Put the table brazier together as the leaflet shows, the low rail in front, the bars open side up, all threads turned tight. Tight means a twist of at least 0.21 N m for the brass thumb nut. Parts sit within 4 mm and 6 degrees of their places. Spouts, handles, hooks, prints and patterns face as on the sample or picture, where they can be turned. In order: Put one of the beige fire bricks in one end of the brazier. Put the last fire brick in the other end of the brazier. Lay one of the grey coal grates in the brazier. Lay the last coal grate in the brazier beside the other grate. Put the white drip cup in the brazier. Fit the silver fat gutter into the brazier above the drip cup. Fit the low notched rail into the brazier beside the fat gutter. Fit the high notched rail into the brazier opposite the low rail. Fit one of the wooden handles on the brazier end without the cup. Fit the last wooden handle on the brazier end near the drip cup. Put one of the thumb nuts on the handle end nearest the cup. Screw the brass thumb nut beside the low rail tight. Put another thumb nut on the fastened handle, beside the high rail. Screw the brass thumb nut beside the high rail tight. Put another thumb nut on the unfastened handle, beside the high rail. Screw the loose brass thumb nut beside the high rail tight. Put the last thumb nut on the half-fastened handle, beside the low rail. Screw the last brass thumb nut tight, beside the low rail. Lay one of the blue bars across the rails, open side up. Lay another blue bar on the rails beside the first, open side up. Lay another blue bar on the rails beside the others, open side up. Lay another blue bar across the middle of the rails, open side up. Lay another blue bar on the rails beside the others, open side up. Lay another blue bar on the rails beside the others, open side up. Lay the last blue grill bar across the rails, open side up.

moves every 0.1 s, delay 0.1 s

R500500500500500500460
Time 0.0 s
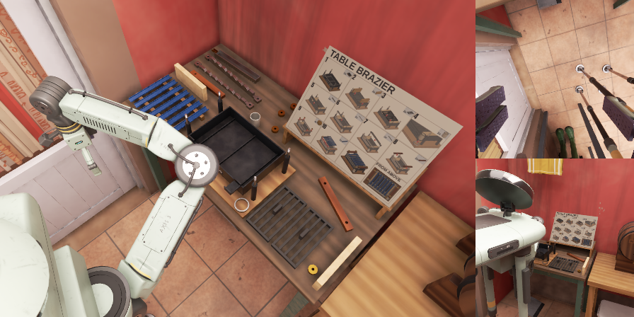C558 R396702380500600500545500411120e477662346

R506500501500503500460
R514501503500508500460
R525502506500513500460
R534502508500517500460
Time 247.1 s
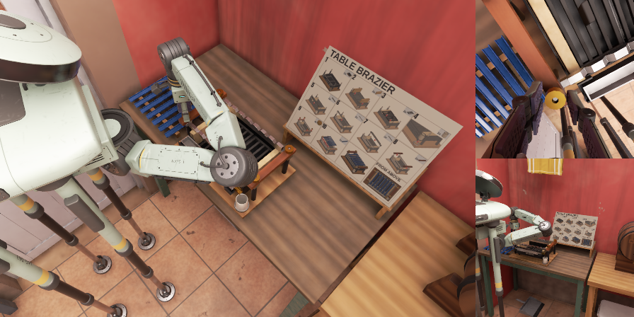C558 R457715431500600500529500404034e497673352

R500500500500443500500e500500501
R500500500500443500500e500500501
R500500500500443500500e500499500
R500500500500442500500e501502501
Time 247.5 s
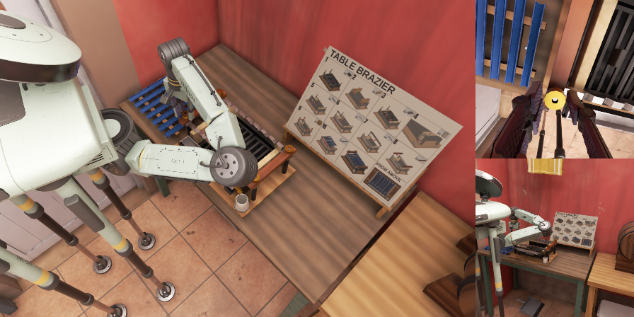C558 R457715430500600500589500454034e497673352

R500500500500442500500e502503502
R500500500500442500500e500500500
R500500500500443500500e498495498
R500500500500443500500e498496498
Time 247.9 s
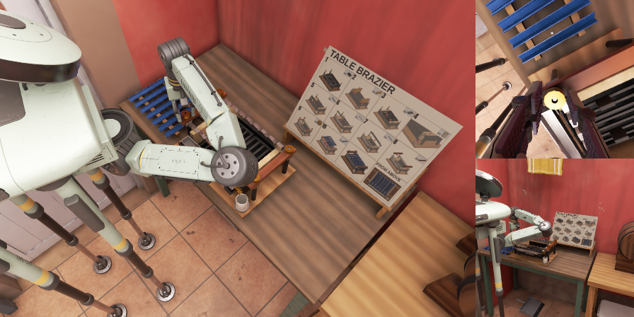C558 R457715430500600500594500534034e497673352

R500500500500443500500e501501500
R500500500500442500500e502504501
R500500500500442500500e501501500
R500500500500442500500e500499498
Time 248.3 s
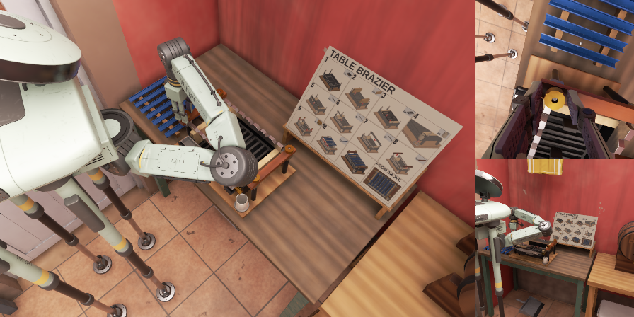C558 R457715430500600500541500591034e497673352

R500500500500441500500e501501500
R500500500500443500500e500500499
R500500500500442500500e499498500
R500500500500443500500e499498498
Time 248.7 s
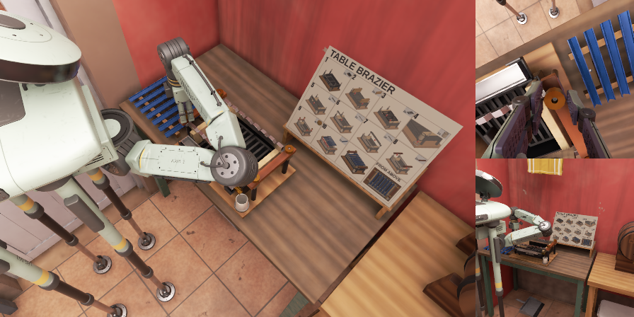C558 R457715430500600500462500592034e497673352

R500500500500442500500e500500499
R500500500500447500500e502504502
R500500500500464500500
R500500500
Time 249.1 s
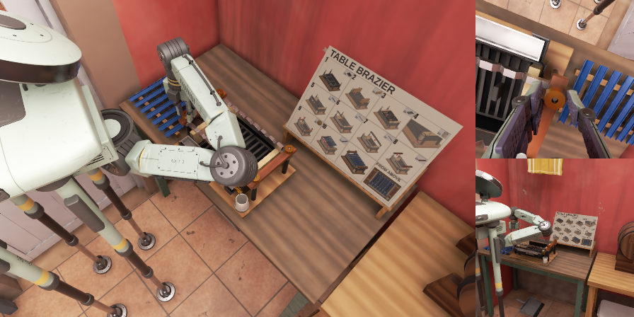C558 R457715430500600500411500546034e497673352

R500500500500497500500
hold
hold
R500500500500524500488e491482492
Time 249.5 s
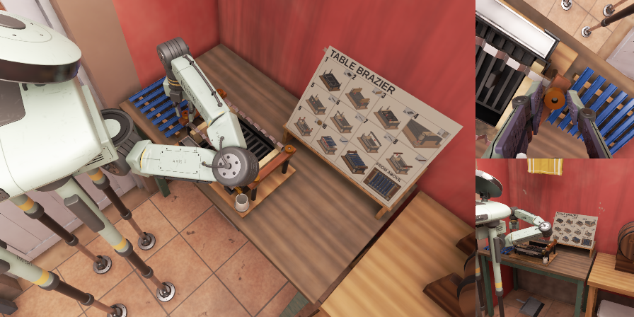C558 R457715430500600500403500525034e498675353

R500500500500547500500e483467484
R500500500500560500500
R500500500501560500500e487479490
R500500500501559500500e495494496
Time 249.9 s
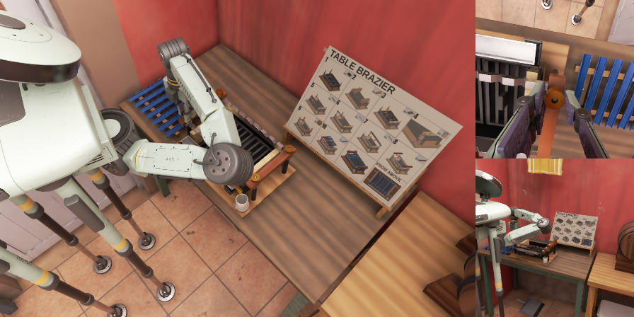C558 R457715430500600499421501562026e493665349

R500500500500558500500e499499499
R500500500500559500495e501502501
R500500500500560500500e500500500
R500500500500560500500e501501500
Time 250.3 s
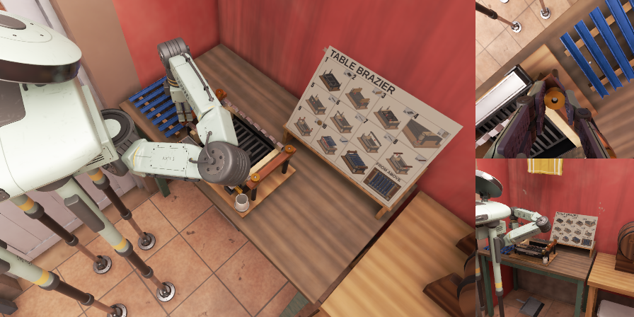C558 R457715430500600500503500600026e492663348

R500500500500560500500e500500499
R500500500500560500500e501501500
R500500500500559500500e499499499
R500500500500560500500e501501500
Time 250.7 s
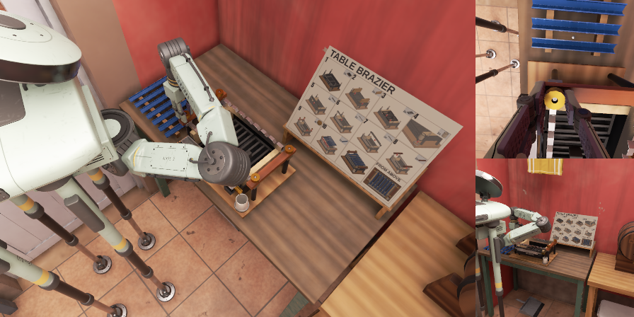C558 R457715430500600500576500565025e492663348

R500500500500559500500e499499499
R500500500500560500500e501501500
R500500500500559500500e500500500
R500500500500559500500e501501500
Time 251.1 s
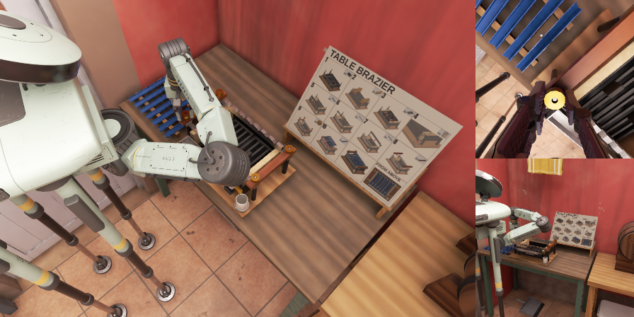C558 R457715430500600500599500486025e492663348

R500500500500559500500e499499500
R500500500500559500500e501502501
R500500500500560500500e499499500
R500500500500560500500e500501501
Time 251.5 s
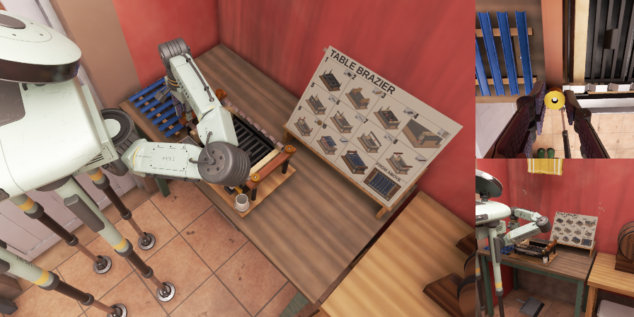C558 R457715430500600500557500418025e492663348

R500500500500559500500e499499500
R500500500500559500500e500500501
R500500500500553500510e496494498
R500500500500513500508
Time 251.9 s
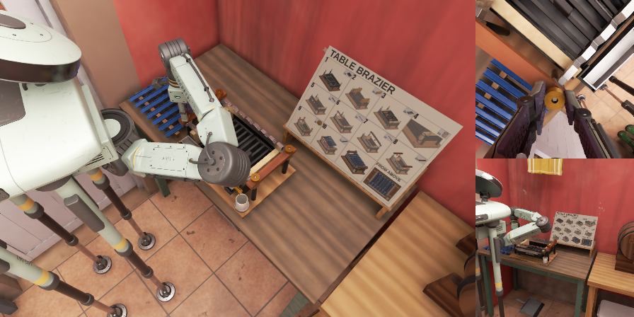C558 R457715430500600500476500403025e492663347

R500500500500471500500
R500500501500445500500
R500501501500441500500e515527513
R500501500500441500500e504508505
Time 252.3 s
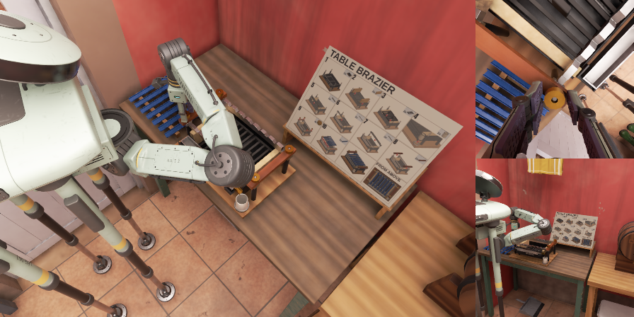C558 R457715430500600500485500401034e496671350

R500500499500440499500e500500501
R500500500500440499500e501501502
R500500500500440500500e501502501
R500500500500440500500e498496499
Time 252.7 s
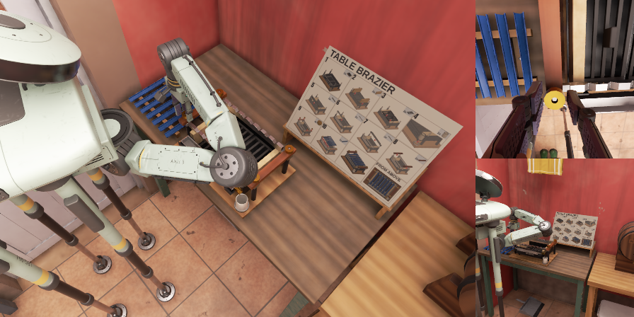C558 R457715430500600500563500422034e497674352

R500500500500440500500e498496499
R500500500500440500500e501502501
R500500500500441500500e502505503
R500500500500440500500e501501501
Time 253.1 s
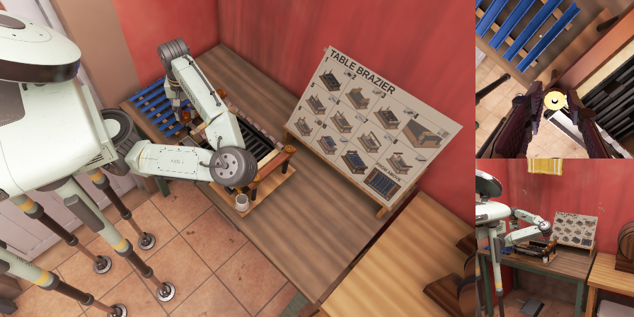C558 R457715430500600500600500505034e497673352

R500500500500441500500e498495499
R500500500500441500500e498496499
R500500500500440500500e500501501
R500500500500441500500e500500500
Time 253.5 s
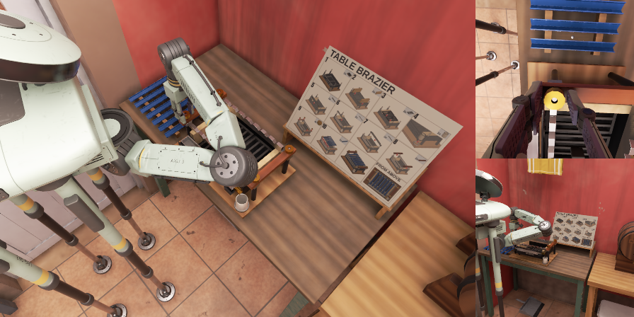C558 R457715430500600500563500578034e497673352

R500500500500441500500e500499500
R500500500500440500500e499497499
R500500500500440500500e500500500
R500500500500440500500e502504501
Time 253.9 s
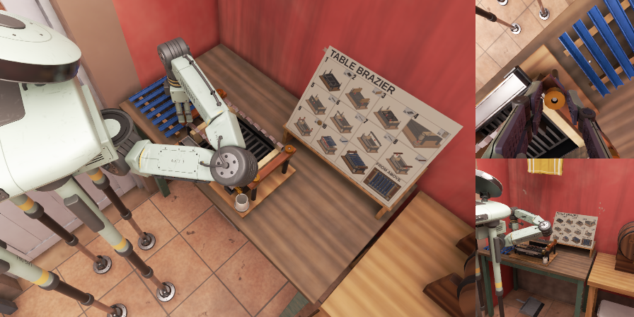C558 R457715431500600500486500599034e497673352

R500500500500441500500e501502500
R500500500500441500500e500499499
R500500500500445500500e498496497
R500500500500463500500e498495497
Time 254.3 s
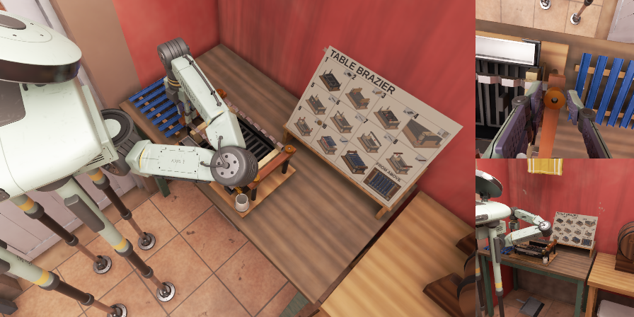C558 R457715430500600500417500555034e497673352

R500500500500486500500
hold
hold
R500500500500523500488e492485492
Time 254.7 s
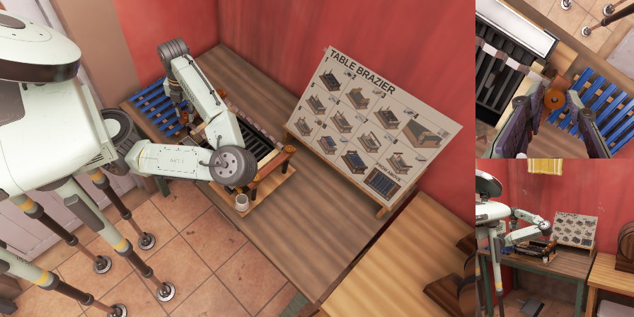C558 R457715431500600500403500525034e497672352

R500500500500546500500e483470485
R500500499500559500500e483472487
R500500500500560500500e493489494
R500499500500559500500e498496498
